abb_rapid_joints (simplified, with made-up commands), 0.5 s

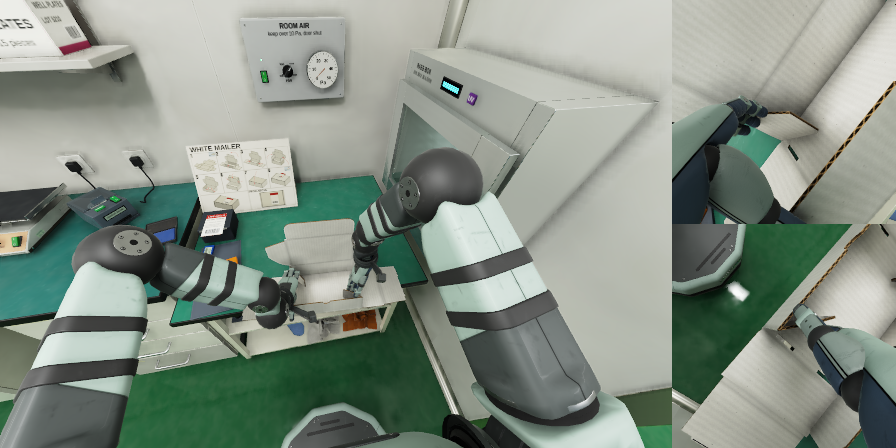R joints 124 -7 8 100 8 -25 -72, 453 -189 877, -12 -66 -74, 14 73 -67, 24, tips 47 87 63, 21 117 85, 3 130 84, -15 121 82. L joints 104 10 42 114 39 48 -5, 477 57 840, 13 -2 -99, -98 16 -13, 81, tips 13 31 89, 18 -109 89, 3 -111 91, -10 -111 88. Torso joints 757. Base. Camera 133 -14 1492, 69 -12 -71, -17 -99 0
T_ROB_R: MoveAbsJ [124.5,-7.2,7.6,100.2,7.6,-25.2,-72.4], v10, fine, tool0;
T_ROB_R: g_MoveTo 24.0;
T_ROB_R: Set_thumb [46.6,87.1,62.6];
T_ROB_R: Set_index [21.2,117.2,85.5];
T_ROB_R: Set_middle [2.9,130.1,84.1];
T_ROB_R: Set_ring [-14.6,121.1,82.2];
T_ROB_L: MoveAbsJ [103.8,10.2,42.0,113.5,39.1,47.9,-5.3], v10, fine, tool0;
T_ROB_L: g_MoveTo 80.6;
T_ROB_L: Set_thumb [13.0,31.3,88.7];
T_ROB_L: Set_index [18.2,-109.4,89.2];
T_ROB_L: Set_middle [3.4,-110.5,90.6];
T_ROB_L: Set_ring [-10.4,-111.2,87.7];
Set_torso [756.5];
Set_base [0.0,0.0,0.0];

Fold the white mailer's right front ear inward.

T_ROB_R: MoveAbsJ [125.1,-9.3,8.3,100.1,8.1,-26.3,-72.9], v30, fine, tool0;
T_ROB_R: g_MoveTo 25.5;
T_ROB_R: Set_thumb [46.4,87.3,63.0];
T_ROB_R: Set_index [23.7,121.8,77.8];
T_ROB_R: Set_middle [3.5,129.6,84.2];
T_ROB_R: Set_ring [-14.6,121.2,82.1];
T_ROB_L: MoveAbsJ [103.5,10.2,41.8,112.4,38.8,45.6,-6.2], v10, fine, tool0;
T_ROB_L: Set_thumb [12.4,31.2,88.7];
T_ROB_L: Set_index [17.7,-98.4,95.6];
T_ROB_L: Set_middle [3.2,-110.2,91.0];
T_ROB_L: Set_ring [-10.2,-111.1,87.4];
Set_base [0.0,0.1,0.0];
